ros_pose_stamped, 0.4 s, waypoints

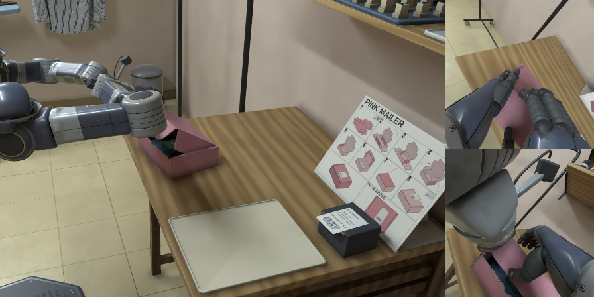R 516 43 951, 37 19 -91, 81 41 42, 59, tips 15 10 124, 21 84 125, 4 84 125, -12 84 122, -28 86 109. L 542 36 921, 44 -76 -48, -56 -65 52, 30, tips 55 -104 75, 26 -143 96, 4 -153 102, -15 -144 98, -36 -122 87. Base. Camera -49 -1252 1596, 49 72 -49, 84 -54 5
right_pose: {position: {x: 0.5165, y: 0.0428, z: 0.9513}, orientation: {x: 0.513, y: 0.831, z: 0.182, w: 0.113}}
right_gripper: {position: 0.0589}
right_thumb: {thumb_x: 0.0151, thumb_y: 0.0100, thumb_z: 0.1244}
right_index: {index_x: 0.0209, index_y: 0.0835, index_z: 0.1252}
right_middle: {middle_x: 0.0040, middle_y: 0.0843, middle_z: 0.1249}
right_ring: {ring_x: -0.0124, ring_y: 0.0844, ring_z: 0.1218}
right_little: {little_x: -0.0277, little_y: 0.0863, little_z: 0.1087}
left_pose: {position: {x: 0.5418, y: 0.0364, z: 0.9214}, orientation: {x: 0.841, y: -0.176, z: 0.343, w: 0.379}}
left_gripper: {position: 0.0297}
left_thumb: {thumb_x: 0.0553, thumb_y: -0.1037, thumb_z: 0.0748}
left_index: {index_x: 0.0261, index_y: -0.1432, index_z: 0.0963}
left_middle: {middle_x: 0.0045, middle_y: -0.1534, middle_z: 0.1020}
left_ring: {ring_x: -0.0146, ring_y: -0.1445, ring_z: 0.0977}
left_little: {little_x: -0.0355, little_y: -0.1222, little_z: 0.0867}
base: {forward: 0.0000, left: 0.0000, turn_left: 0.000}

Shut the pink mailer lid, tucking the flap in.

right_pose: {position: {x: 0.5254, y: 0.0400, z: 0.9380}, orientation: {x: 0.493, y: 0.801, z: 0.290, w: 0.180}}
right_gripper: {position: 0.0590}
right_thumb: {thumb_x: 0.0152, thumb_y: 0.0098, thumb_z: 0.1244}
right_index: {index_x: 0.0209, index_y: 0.0836, index_z: 0.1252}
right_middle: {middle_x: 0.0040, middle_y: 0.0841, middle_z: 0.1249}
right_ring: {ring_x: -0.0125, ring_y: 0.0843, ring_z: 0.1218}
left_pose: {position: {x: 0.5427, y: 0.0359, z: 0.9132}, orientation: {x: 0.835, y: -0.167, z: 0.342, w: 0.398}}
left_gripper: {position: 0.0299}
left_thumb: {thumb_x: 0.0559, thumb_y: -0.1043, thumb_z: 0.0747}
left_index: {index_x: 0.0271, index_y: -0.1443, index_z: 0.0963}
left_middle: {middle_x: 0.0044, middle_y: -0.1532, middle_z: 0.1022}
left_ring: {ring_x: -0.0253, ring_y: -0.1468, ring_z: 0.0943}
left_little: {little_x: -0.0468, little_y: -0.1239, little_z: 0.0799}
base: {forward: -0.0001, left: 0.0000, turn_left: 0.000}
